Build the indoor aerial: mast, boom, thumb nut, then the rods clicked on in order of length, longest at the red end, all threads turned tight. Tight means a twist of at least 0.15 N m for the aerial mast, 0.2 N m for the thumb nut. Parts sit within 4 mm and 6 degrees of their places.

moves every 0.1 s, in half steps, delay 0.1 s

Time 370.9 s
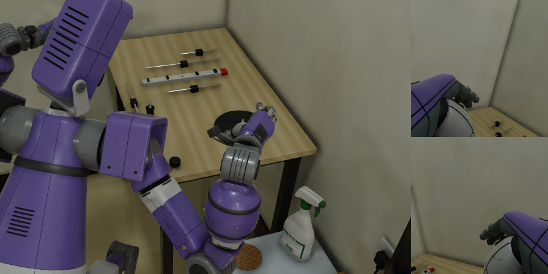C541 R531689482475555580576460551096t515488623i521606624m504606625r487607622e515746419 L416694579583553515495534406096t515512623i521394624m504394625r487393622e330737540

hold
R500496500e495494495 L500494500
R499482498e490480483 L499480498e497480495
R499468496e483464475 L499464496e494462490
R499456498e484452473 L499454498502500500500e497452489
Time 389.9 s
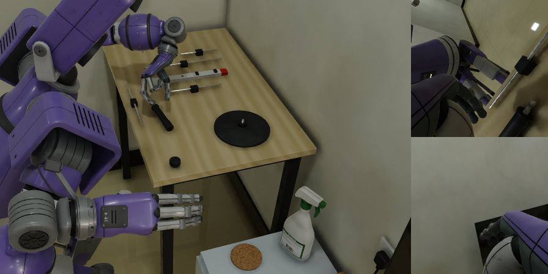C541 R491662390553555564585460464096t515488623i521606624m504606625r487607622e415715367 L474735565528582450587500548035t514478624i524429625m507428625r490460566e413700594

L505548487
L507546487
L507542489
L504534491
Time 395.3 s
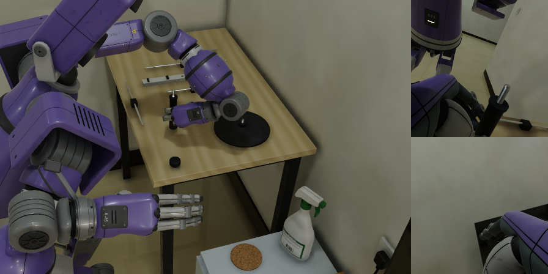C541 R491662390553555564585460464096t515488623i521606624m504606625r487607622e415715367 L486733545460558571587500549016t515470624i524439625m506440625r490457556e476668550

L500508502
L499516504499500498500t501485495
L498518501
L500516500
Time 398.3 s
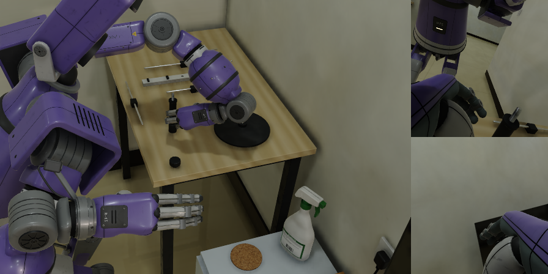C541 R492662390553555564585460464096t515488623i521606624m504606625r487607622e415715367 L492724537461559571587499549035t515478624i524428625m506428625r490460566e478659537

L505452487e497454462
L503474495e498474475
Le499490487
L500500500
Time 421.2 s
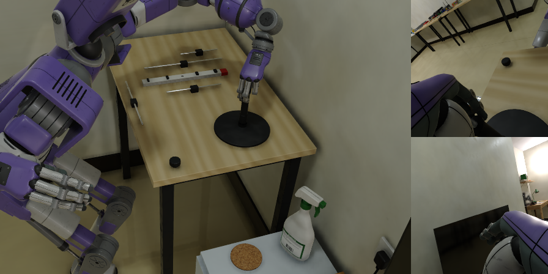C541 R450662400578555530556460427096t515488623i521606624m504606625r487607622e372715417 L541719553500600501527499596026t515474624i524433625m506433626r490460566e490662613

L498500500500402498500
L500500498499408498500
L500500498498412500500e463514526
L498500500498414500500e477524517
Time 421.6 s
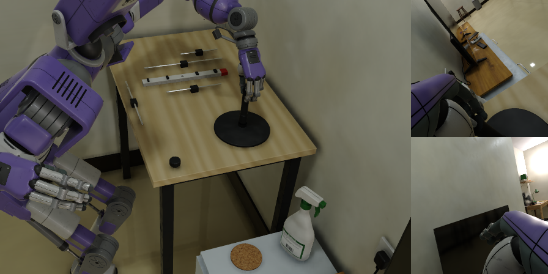C541 R450662400578555530556460427096t515488623i521606624m504606625r487607622e372715417 L541719553500600501447499585026t515474624i524433625m506433626r490460566e475663624

L498500500500414500500e494524509
L500498500500410500500
L502500500500406500500
L502500499500398498500
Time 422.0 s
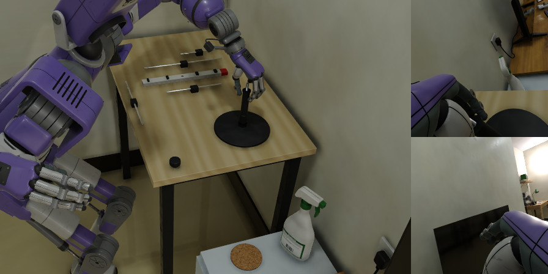C541 R449662400578555530556460427096t515488623i521606624m504606625r487607622e372715417 L540719553499600501407499536026t515474624i524433625m506433626r490460566e476666624

L502500499500392498500
L502500500500392498500e575472436
L502500500500392500500
L502498500502392500500
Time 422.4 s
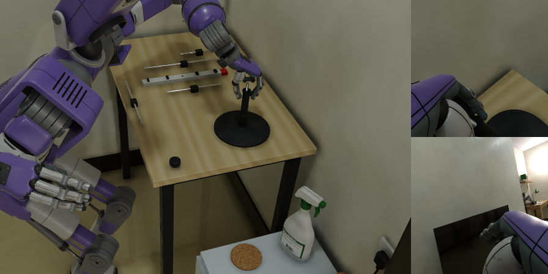C541 R450662400578555530556460427096t515488623i521606624m504606625r487607622e372715417 L541719553500600499409500459026t515474624i524433625m506433626r490460566e491661611

L500500500501390502500e567478413
L498502500501388502500e555458409
L500500500502406500500e537454423
L500498500502448500500
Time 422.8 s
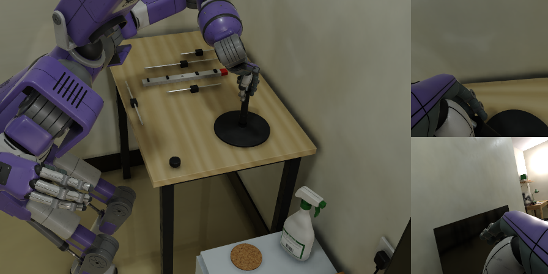C541 R450662400578555530556460427096t515488623i521606624m504606625r487607622e372715417 L541719553500600499457499410026t515474624i524433625m506433626r490460566e501657598

hold
hold
hold
Lt500497500i500504500m500505499
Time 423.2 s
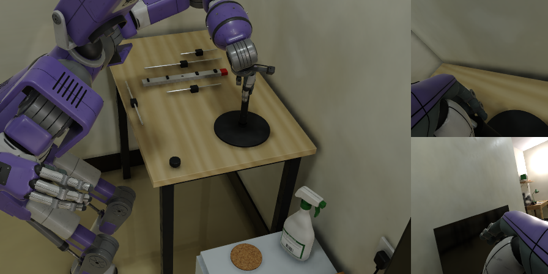C541 R449662400578555530556460427096t515488623i521606624m504606625r487607622e372715417 L541719553500600500479500402026t515474624i524433625m506433626r490460566e503654593

Lt500496500m500505499
Li500505500m500505500
Lt500497500i500505500m500504500
L500502500500502500500t500502500i500505500m500504500
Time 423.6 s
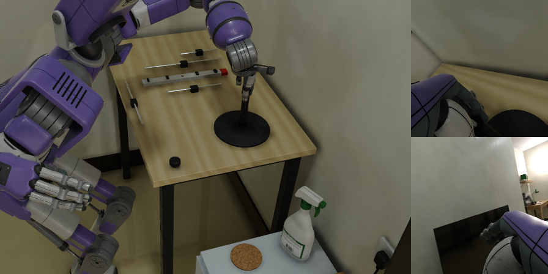C541 R449662400578555530556460427096t515488623i521606624m504606625r487607622e372715417 L541719553500600500478500402018t515471624i524438625m506438625r490460566e503654593

L500502500500510500500t500499500i500501500m501500500
L500500500500546500500t501486496i499506498m500506497r500500498
L500500500500588500500t503472490i498512495m499512494r500500497e464494553
L500500500500606500500t503470488i497515494m499514493
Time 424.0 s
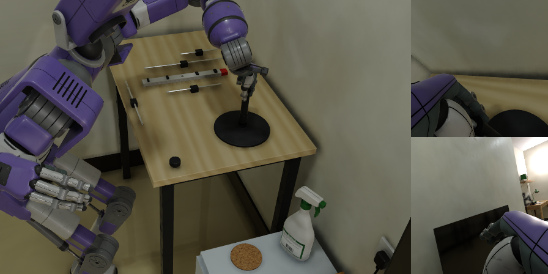C541 R450662400578555530556460427096t515488623i521606624m504606625r487607622e372715417 L541719553500600500447500415014t515469624i524440625m506440624r490460564e499654599

L500500498500608500500t503468486i497516493m499515493r500500497
L500500500500610500500t503467484i497517492m500515492r500500497
L500500500500610500500
L500500500500608500500i497517493r500500497
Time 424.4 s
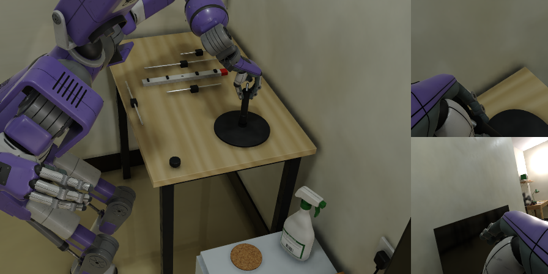C541 R449662400578555530556460427096t515488623i521606624m504606625r487607622e372715417 L541719553500600501402500480013t515468623i524440625m506440624r490460561e485659616

L500498500498606501500
L500500500498596501500t503468485m499516492r500499497
L500500500500590500500
L500500500500586500500
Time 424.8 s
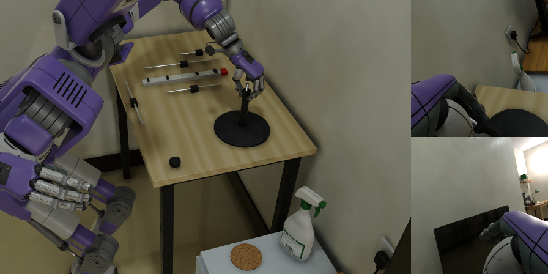C541 R449662400578555530556460427096t515488623i521606624m504606625r487607622e372715417 L541719553500600501414499550013t515467623i524440625m505440625r490459558e474665625

L502498500500586500500r500499498
L500498500500586500500
Re500502500 L500498498500592500500e535514482
L500498500500600500500
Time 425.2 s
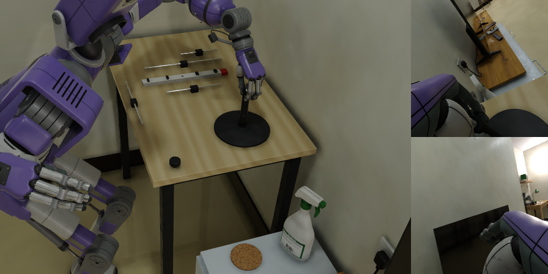C541 R449662400578555530556460427096t515488623i521606624m504606625r487607622e372715417 L541719553500600500462500592013t516468623i524440625m505440625r490458556e477667623

L500498500500606500500
L500498498502608500500
L500498498502612500500e579498429
L500498498502612500500
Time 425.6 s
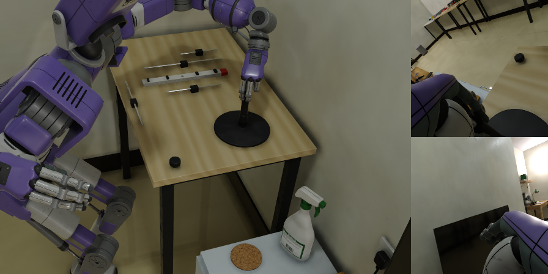C541 R450662400578555530556460427096t515488623i521606624m504606625r487607622e372715417 L541719553500600500529500596013t516467623i524440625m505440625r490458556e488669616

L500498498502614500500e570488414
L498498500502612500500
L498498500504612499500e550488422
L499498498504612499500e538474427
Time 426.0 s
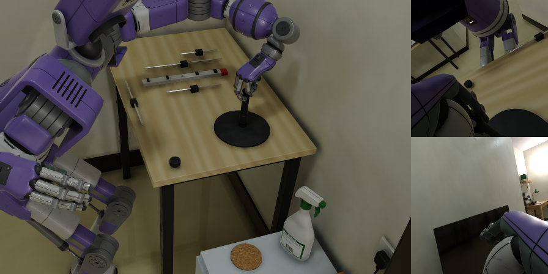C541 R450662400578555530556460427096t515488623i521606624m504606625r487607622e372715417 L541719553500600498594500534013t516468623i524440625m505440624r490458556e504667596

L500498500504614499500e529456433
L500498500504610499500t501468485r500499500e517458449
L500498500504582499500
L500498500504538501500
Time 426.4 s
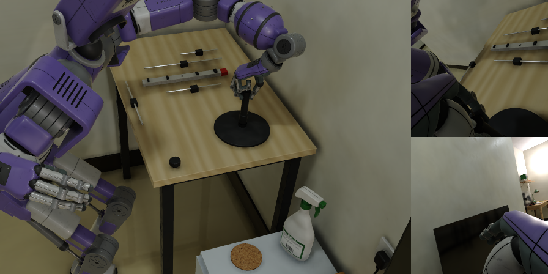C541 R450662400578555530556460427096t515488623i521606624m504606625r487607622e372715417 L541719553500600499592499461013t516467623i524439625m505440624r490457556e508660585

hold
hold
hold
hold
hold
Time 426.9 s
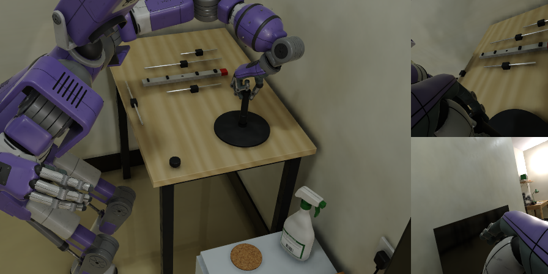C541 R450662400578555530556460427096t515488623i521606624m504606625r487607622e372715417 L541719553500600500590500457013t515467623i524440625m505440625r490457556e508660585

L500496502
hold
hold
Lt500477491i498513495m500511494
L498496500500498498500t500493498i499504499m500503499
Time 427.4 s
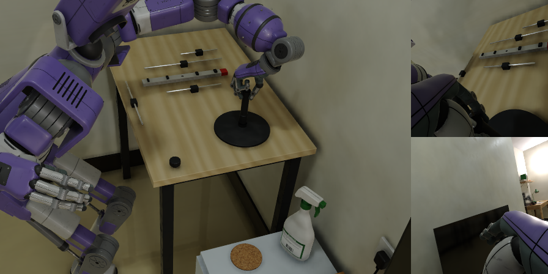C541 R450662400578555530556460427096t515488623i521606624m504606625r487607622e372715417 L541719553500600500590500457013t515468623i524440625m505440625r490457556e508660585

L498496500500492500500t500501500i500499500m500499500
L500498500500480500500t500501500i500498500m500498500
L500498500500446500500t500501500i500498500m500498500e495500513
L500498500500410500500t500501500i500498500m500498500
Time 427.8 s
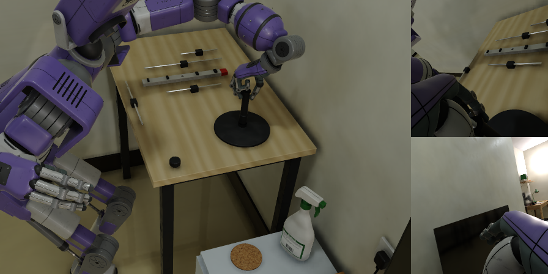C541 R450662400578555530556460427096t515488623i521606624m504606625r487607622e372715417 L541719553500600500597500476018t514471624i524437625m505438625r490457556e508661586

L500500502500394500500t501503499i500496500m500497500e480506547
L500502502500394500500i500497500
L500500500499390498500e459502574
L500500500498392500500t500501501m501498500r500502504
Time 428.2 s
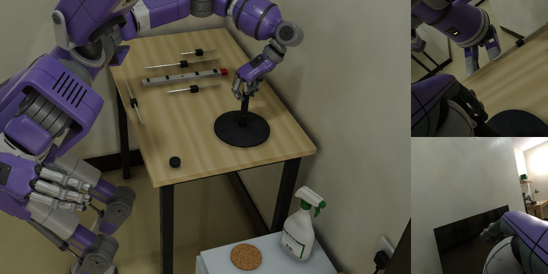C541 R450662400578555530556460427096t515488623i521606624m504606625r487607622e372715417 L541719553500600501585499553024t515473623i524434625m505435625r490457556e502662598

Re498500501 L500500502498392500500r500501505e439498580
L500500502498390500500r500501506
L498498500498392500500r500501506
L498500500498394500500r500501505
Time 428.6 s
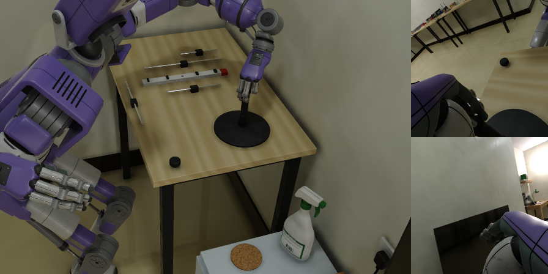C541 R449662400578555530556460427096t515488623i521606624m504606625r487607622e372714417 L541719553500600501520499598025t515474624i524434625m506434625r490459562e488662614

L500500500500396498500
L500500500500404498500
L499500498499410498500i500499500
L499500498498414500500e468518523
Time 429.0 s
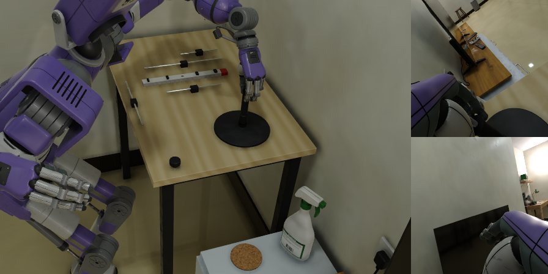C541 R449662400578555530556460427096t515488623i521606624m504606625r487607622e372714417 L541719553500600501450499586025t515474624i524434625m506434625r490459565e476663624

L499500498498414500500e484528515
L500500500500412500500
L502498500500412498500
L502498500500406498500
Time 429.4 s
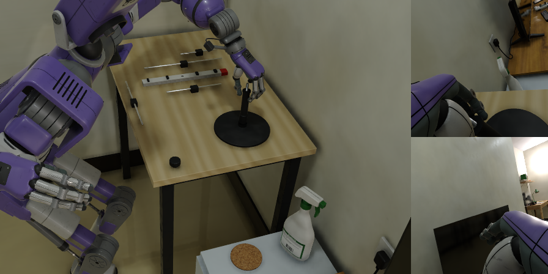C541 R449662400578555530556460427096t515488623i521606624m504606625r487607622e372714417 L540719553500600501408499539025t515474624i524433625m506434625r490459565e475666625

L502500500500398500500
L502500499500392500500
L502500499500390500500e578472433
L500500500500390500500
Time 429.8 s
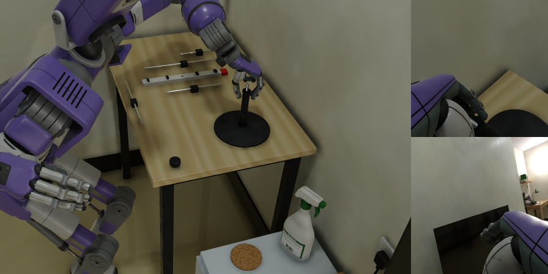C541 R450662400578555530556460427096t515488623i521606624m504606625r487607622e371714417 L541719553500600499407499463025t515474624i524433625m506434625r490459565e489662614

L500500500502390500500e571480419
L500502500502390500500e562472414
L500502500503392503500e548456415
L500498500503418503500e530462435
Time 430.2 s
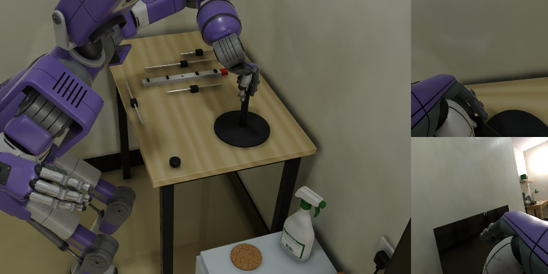C541 R450662400578555530556460427096t515488623i521606624m504606625r487607622e372715417 L541719553500600499463499407025t515474624i524433625m506434625r490459565e501656597

L500496500502462500500
L498500500500492500500
hold
L500500500
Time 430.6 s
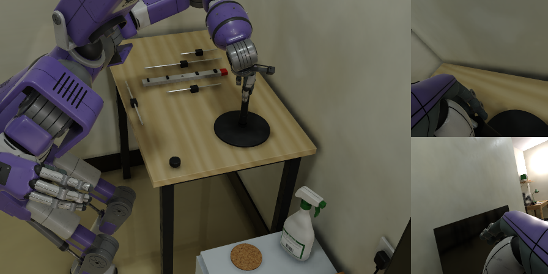C541 R449662400578555530556460427096t515488623i521606624m504606625r487607622e372715417 L541719553500600500479500402025t515474624i524433625m506434625r490459565e503654593

Lt500495500i500505500m500504500
L500500500
Li500505500m500504500
Lt500501500i500505500m500504500
L502500500500502500500i499505500m500504500
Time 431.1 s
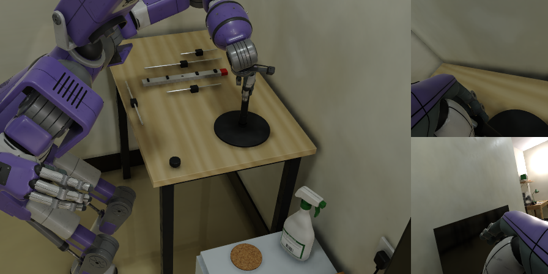C541 R449662400578555530556460427096t515488623i521606624m504606625r487607622e372715417 L541719553500600500479500402018t515470624i524438626m506438625r490459565e503654593

L502502500500504500500t500498500i499501500m501500500
L500502500500530500500t501483495i498507497m500506497r500500499
L500500498500572500500t503470489i498513494m499512494r500500497e473496543
L500500500500602500500t504464483i497518492m499516491
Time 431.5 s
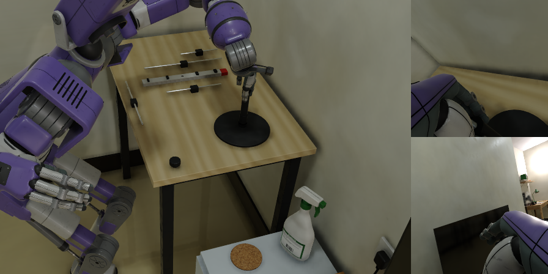C541 R450662400578555530556460427096t515488623i521606624m504606625r487607622e372715417 L541719553500600500462500407015t515469624i523440625m506439625r490459565e500653597

L500500500500610500500t504466484r500500497
L500498500500608500500t504465484i497518493m500516492r500500497
L500498500500610500500
L500498500500606500500m499517492r500500497
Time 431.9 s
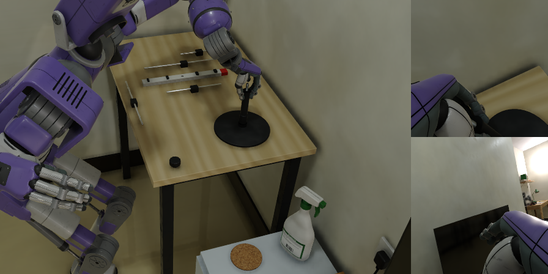C541 R449662400578555530556460427096t515488623i521606624m504606625r487607622e372715417 L541719553500600501407500464013t516468624i524441625m506439625r490459561e487658615

L500500500498604500500
L500500500498600500500r500499497
L500500502500592500500
L502500500500586502500e484502508
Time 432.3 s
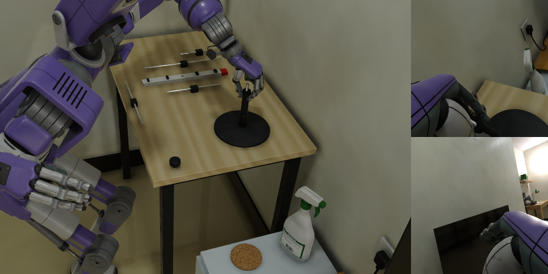C541 R449662400578555530556460427096t515488623i521606624m504606625r487607622e372715417 L540719553500600501408500539012t516467624i525441625m504440625r490459558e474665625

L502500500500584502500r500499499
L502500500498584500500e514512495
L502500500500586500500
Re500502500 L502500500500594502500e545516474
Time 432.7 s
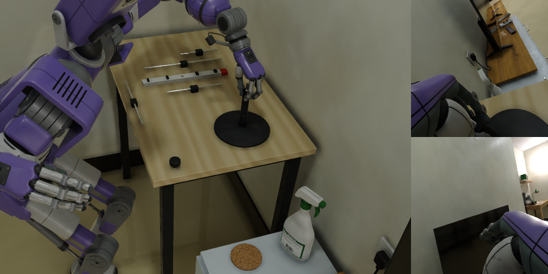C541 R449662400578555530556460427096t515488623i521606624m504606625r487607622e372714417 L540719553501600500448500586011t517467624i525441625m504440625r490458556e476666624

L502500499500604502500t501466483r499499499
L502500499500608502500
L500500498501610502500e578498433
L501498496501612502500
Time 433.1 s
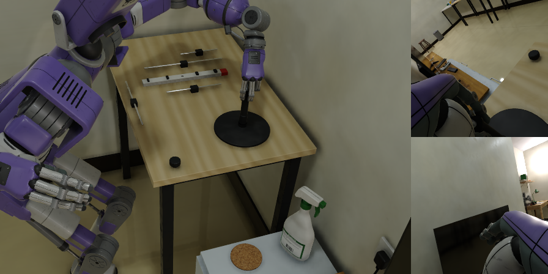C541 R449662400578555530556460427096t515488623i521606624m504606625r487607622e372714417 L541719554501600500522500597011t517467624i525441625m504440625r489457556e490668614

L501500496501610502500e571496419
L500498498501612502500e567488413
L499498498502612500500
L499498496502610500500t500467484i495518492m501517491e543490426
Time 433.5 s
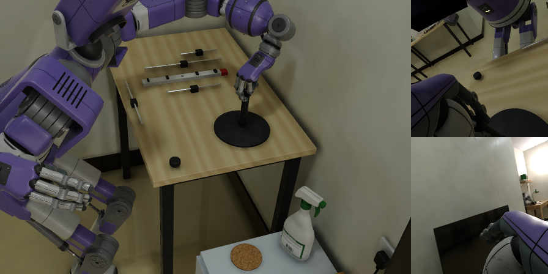C541 R450662400578555530556460427096t515488623i521606624m504606625r487607622e372715417 L541719553501600499586500551011t517466624i525441625m504440625r489457555e503667597

L499498496504612501500e537470427
L499498498504614501500e526454436
L499498498504598501500e511460455
L499498498503558503500
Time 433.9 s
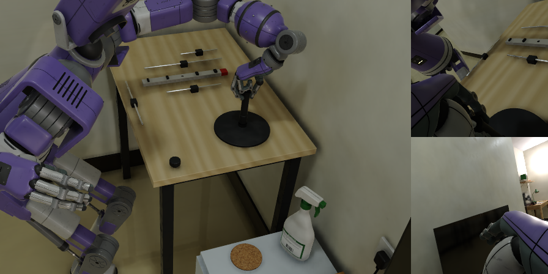C541 R450662400578555530556460427096t515488623i521606624m504606625r487607622e372714417 L541719553501600499596499471012t516467624i525441625m505440625r489457555e508660585

hold
hold
hold
Lt500477491i497512495m500512494
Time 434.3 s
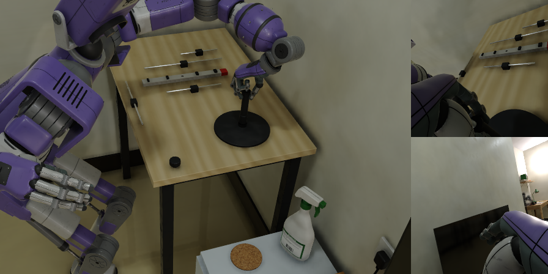C541 R450662400578555530556460427096t515488623i521606624m504606625r487607622e372715417 L541719553500600500590500457012t516467624i525441625m505440625r489457555e508660584

L498498500500498498500t500494499i499503499m500503499
L498498500500492498500t500501500i500499500m500499500
L498500500500480500500t500501500i500498500m500498500
L499500498500446500500t500501499i500498500m500498500
L500500500500412500500t500501499i500498500m500498500e489508530
